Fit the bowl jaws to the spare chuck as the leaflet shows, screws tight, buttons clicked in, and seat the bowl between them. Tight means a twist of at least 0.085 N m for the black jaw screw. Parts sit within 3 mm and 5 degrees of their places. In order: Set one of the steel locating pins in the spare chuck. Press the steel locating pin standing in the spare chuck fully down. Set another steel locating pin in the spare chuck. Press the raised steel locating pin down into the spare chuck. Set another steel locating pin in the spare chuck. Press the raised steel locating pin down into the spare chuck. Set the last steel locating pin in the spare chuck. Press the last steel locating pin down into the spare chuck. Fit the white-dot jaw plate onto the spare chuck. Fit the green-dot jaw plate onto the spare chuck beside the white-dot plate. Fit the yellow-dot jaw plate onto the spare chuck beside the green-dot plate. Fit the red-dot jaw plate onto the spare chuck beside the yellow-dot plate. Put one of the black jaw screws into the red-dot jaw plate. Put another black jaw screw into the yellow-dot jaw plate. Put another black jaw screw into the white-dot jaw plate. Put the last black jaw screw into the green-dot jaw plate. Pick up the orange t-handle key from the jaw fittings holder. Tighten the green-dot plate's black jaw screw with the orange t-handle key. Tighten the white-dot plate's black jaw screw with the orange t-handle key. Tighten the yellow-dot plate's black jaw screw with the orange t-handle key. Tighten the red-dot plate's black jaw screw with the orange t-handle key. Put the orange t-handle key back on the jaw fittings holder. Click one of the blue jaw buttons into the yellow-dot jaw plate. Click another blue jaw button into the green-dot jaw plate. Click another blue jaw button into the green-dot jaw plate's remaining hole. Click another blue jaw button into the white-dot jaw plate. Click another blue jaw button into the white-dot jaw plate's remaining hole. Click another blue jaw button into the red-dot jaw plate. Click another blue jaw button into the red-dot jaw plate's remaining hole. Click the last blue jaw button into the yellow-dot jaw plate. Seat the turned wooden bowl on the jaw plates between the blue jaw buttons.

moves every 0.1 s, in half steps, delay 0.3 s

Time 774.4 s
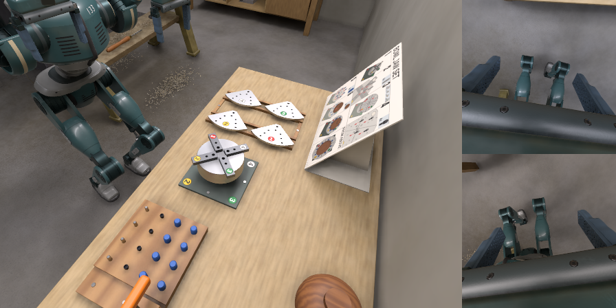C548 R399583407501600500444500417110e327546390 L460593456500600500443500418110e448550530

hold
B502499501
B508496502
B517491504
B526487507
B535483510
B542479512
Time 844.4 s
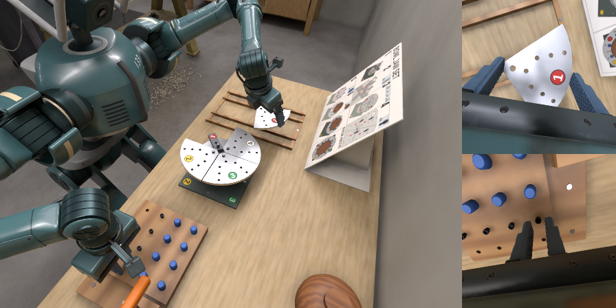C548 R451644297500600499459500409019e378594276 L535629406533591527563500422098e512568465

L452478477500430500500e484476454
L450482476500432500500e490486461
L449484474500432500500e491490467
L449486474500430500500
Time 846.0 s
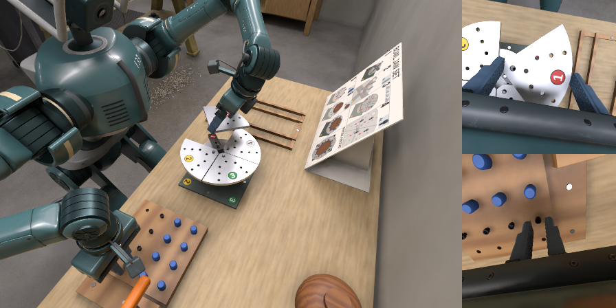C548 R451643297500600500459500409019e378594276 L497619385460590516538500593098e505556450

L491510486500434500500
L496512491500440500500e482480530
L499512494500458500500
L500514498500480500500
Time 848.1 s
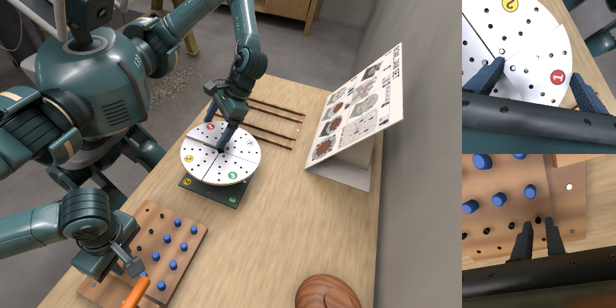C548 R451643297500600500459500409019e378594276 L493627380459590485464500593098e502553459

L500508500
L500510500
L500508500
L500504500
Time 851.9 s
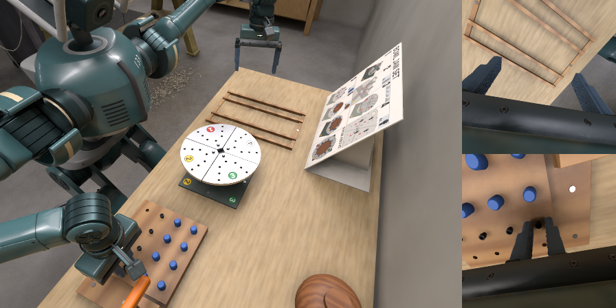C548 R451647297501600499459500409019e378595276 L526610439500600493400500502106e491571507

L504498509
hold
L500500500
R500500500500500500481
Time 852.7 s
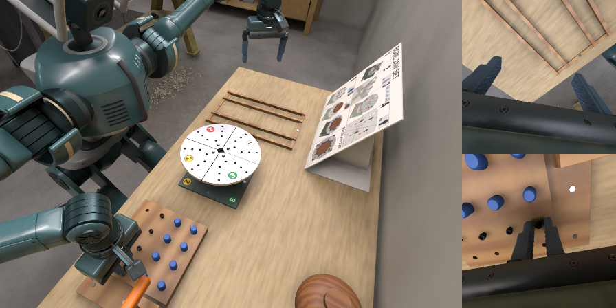C548 R451647297501600499459500409012e378595276 L531608449500600500401500485106e490572509

R500486500
R500470500
R509456514500504500500
R522452534500512500500
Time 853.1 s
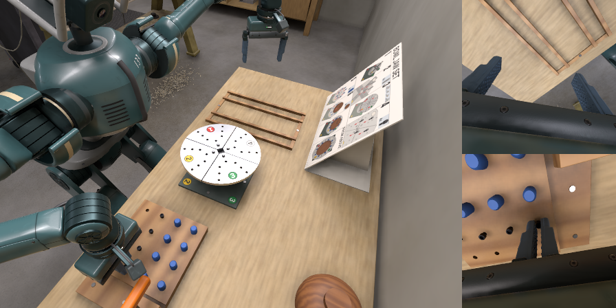C548 R451647297501600499459500409008e378595276 L531608449500600500401500485106e490572509

R535452560498514500500
R546456580500514500500e577430504
R552460591500512500500
R554464593500510500500
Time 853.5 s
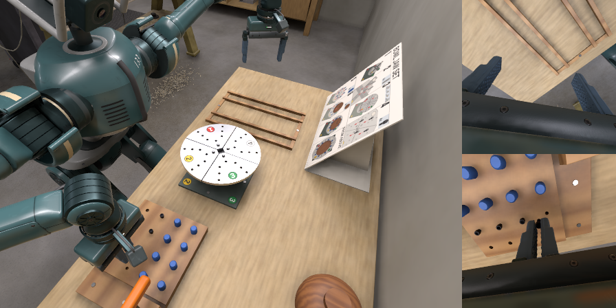C548 R454637304501600499453500411008e384588275 L531608449500600500401500485106e490572509

R555470595502508500500
R555472597502508500500e596438539
R555472597502508500500e594438549
R557472596502508500500e592446556
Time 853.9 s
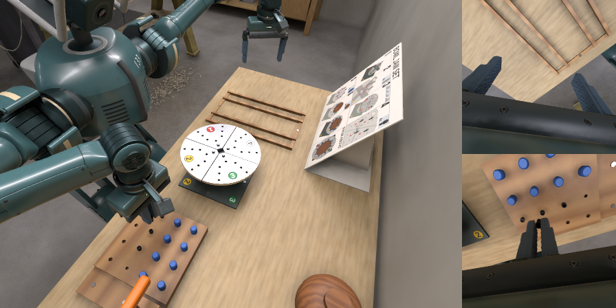C548 R464630321501600498448499415008e399576277 L531608449500600500401500485106e490572509

R557474596502508500500e589456561
R557474596500508500500e584460568
R555476597500510498500e579466573
R555478597502510498500e573474576
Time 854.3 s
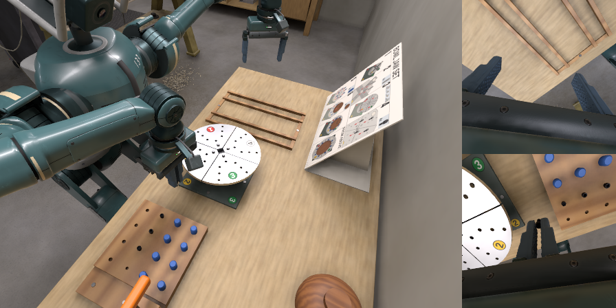C548 R475624341500600499443499418008e419564287 L531608449500600500401500485106e490572509

R555482597502510500500e570480579
R557486594502512500500e567486584
R548498580502514500500e554494572
R535510560502514500500
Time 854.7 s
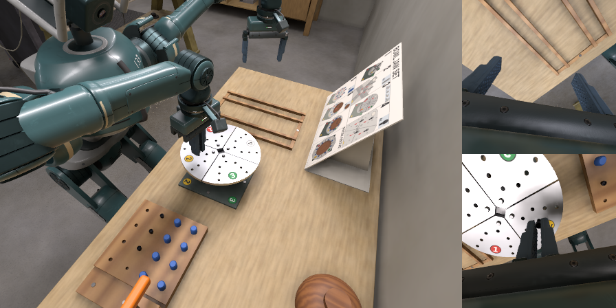C548 R487620362500600500437500422008e436557302 L531608449500600500401500485106e490572509

R519520533500510500500
R506522511
R500516500
hold
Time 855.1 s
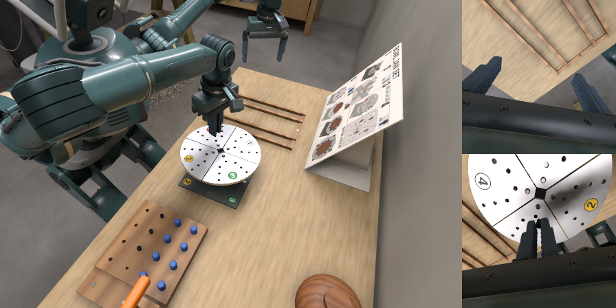C548 R495620377499600500430500428008e448555317 L531608449500600500401500485106e490572509

hold
hold
R498510500
R498518500
R500518500
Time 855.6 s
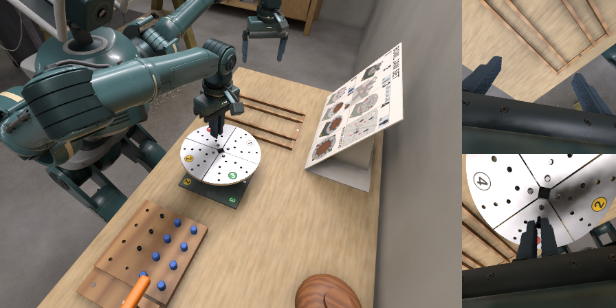C548 R496623378499600500430500429008e450556319 L531608449500600500401500485106e490572509

R500514500
R500512500
R500512500
R500510500
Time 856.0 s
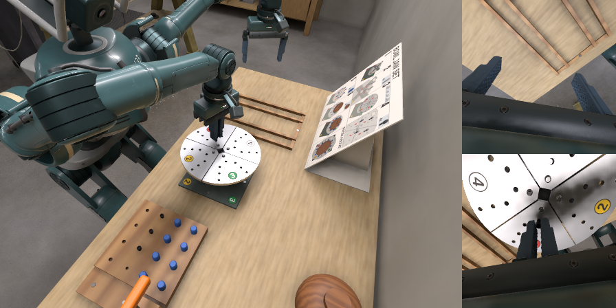C548 R496626378499600500430500429008e450557319 L531608449500600500401500485106e490572509

R500508500
hold
hold
R500500500
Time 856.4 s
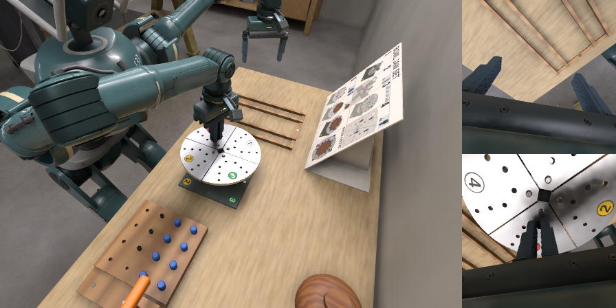C548 R495627378500600500430500429007e451558318 L530608449500600500401500485106e490572509

hold
hold
hold
R500500500500500500511
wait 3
R500494500
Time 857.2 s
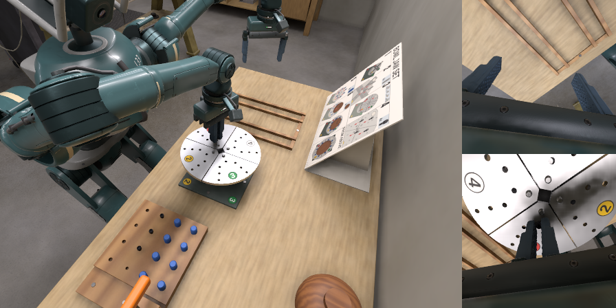C548 R495627378500600500430500429013e451558318 L531608449500600500401500485106e490572509

R500478500
R497468495500498500500
R487470478500492500500
R472480453500486500500
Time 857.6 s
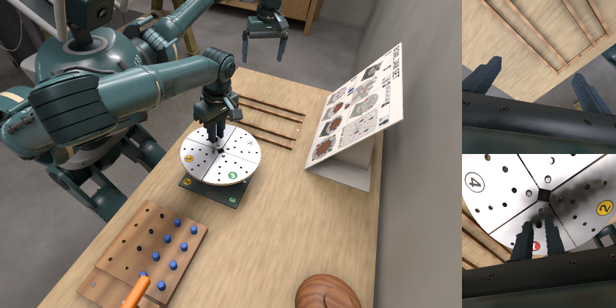C548 R495627378499600500430500429018e451558318 L531608449500600500401500485106e490572509

R458496425500484498500e447500432
R446510409500486500500e434506420
R443518404500488500500
R443520404500490500500
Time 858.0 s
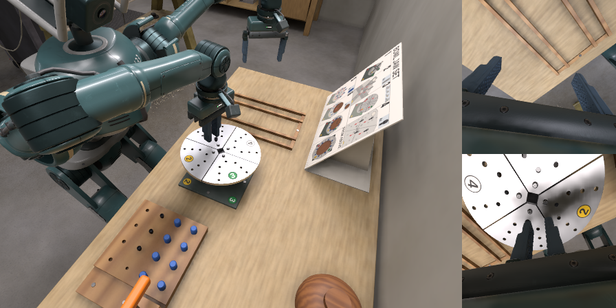C548 R492621371500600500435500424018e447556314 L531608449500600500401500485106e490572509

R442524402498490500500
R443526404498490500500e416534432
R443528404500490500500e407538438
R443528406500490500500
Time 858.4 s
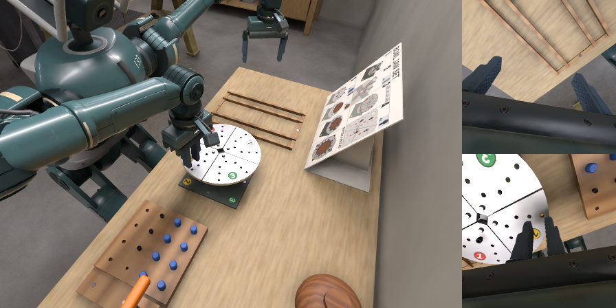C548 R480625351501600500441501419018e432560296 L531608449500600500401500485106e490572509

R443530406498490502500
R443534406498490502500
R446538407498490500500
R449542415500488500500e408562479
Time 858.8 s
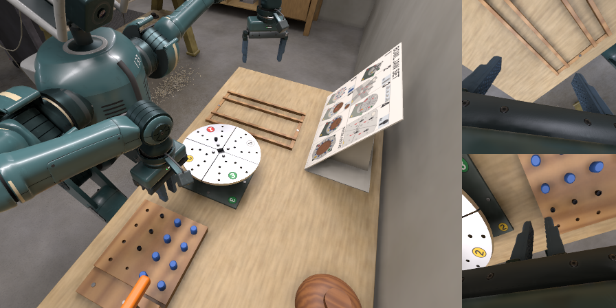C548 R468630331502600500447501415018e413569283 L531608449500600500401500485106e490572509

R459546431500484500500
R474548452498486500500
R487548476498492500500
R497536495
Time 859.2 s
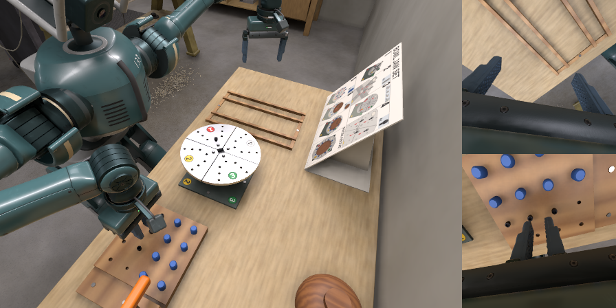C548 R457639312502600500455501411018e393582276 L530608449500600500401500485106e490572509

R500518500
hold
hold
R500500502500500500481
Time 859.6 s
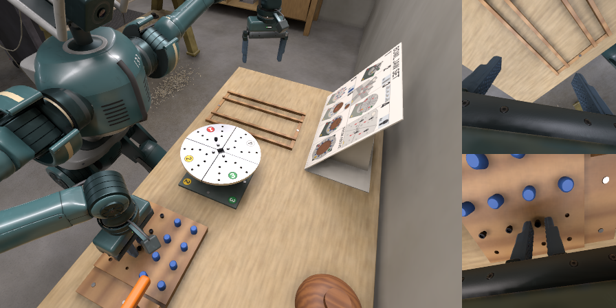C548 R455647308502600499460500409018e386589275 L531608449500600500401500485106e490572509

R502500502
hold
hold
hold
R500498500
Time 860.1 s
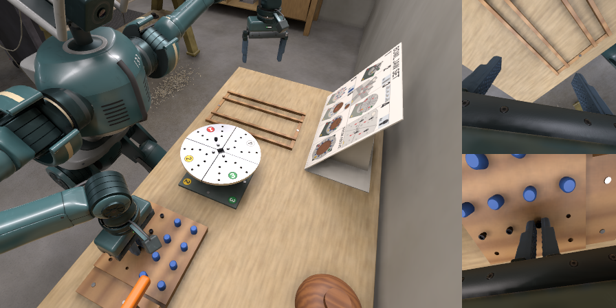C548 R455647308502600499460500409008e386589275 L531608449500600500401500485106e490572509

R500482500
R501464504
R512452518500492500500
R524448538500486500500
R540448561500484500500e566440513
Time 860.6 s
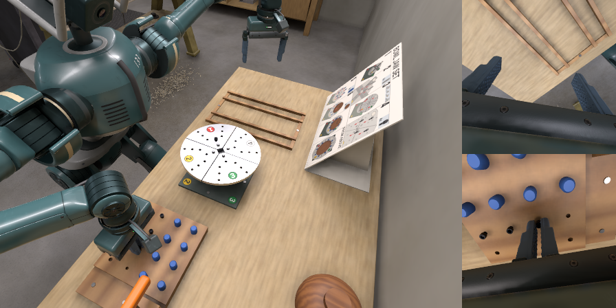C548 R455646308502600499459500409008e386589275 L531608449500600500401500485106e490572509

R548452580500484500500e584430521
R556458588500486500500e594432529
R556462590502488500500e596440537
R556464590502490500500e594446546
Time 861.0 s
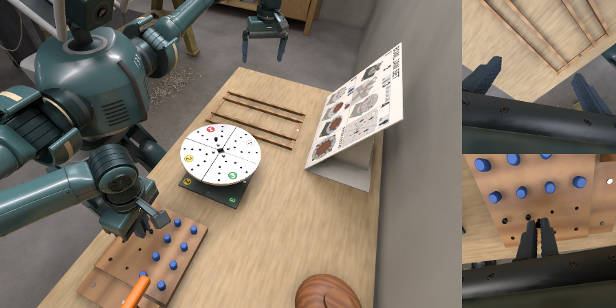C548 R460636315502600499467500406008e394581276 L531608449500600500401500485106e490572509

R556466590502490500500e591452552
R558468592500488500500e590460559
R558470592500488500500e587466563
R558472592500486500500e582472566
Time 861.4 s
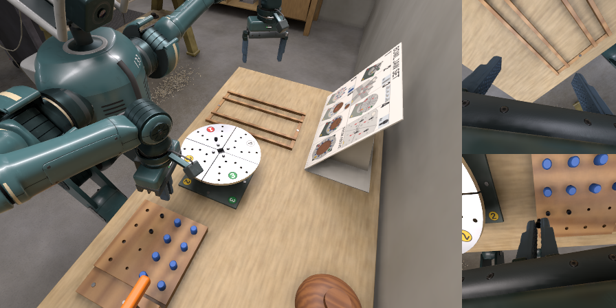C548 R471627334501600499476500403008e414568284 L531608449500600500401500485106e490572509

R556478588502486500500e574480568
R544494570502484500500e559492555
R531510549502484500500
R518520525502488498500
